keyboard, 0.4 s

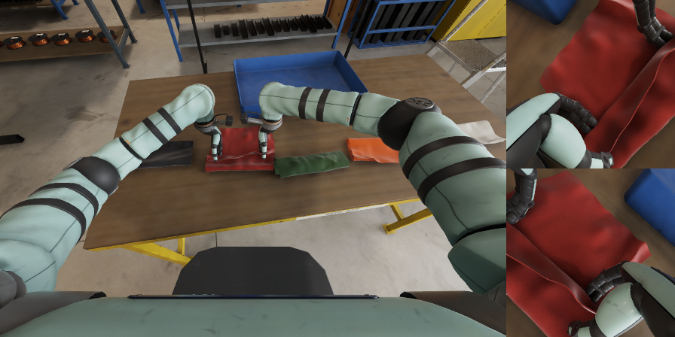R 34 529 377, -3 79 -61, -2 61 79, 37, tips 12 14 104, 17 64 105, 4 64 105. L -119 530 370, 3 79 -61, -2 -61 -79, 37, tips 12 -14 104, 18 -64 105, 3 -64 105. Base. Head 0 55. Camera 558, 0 86 52, 100 0 0

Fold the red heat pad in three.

R> d1 r4 w2 L> r3 w2
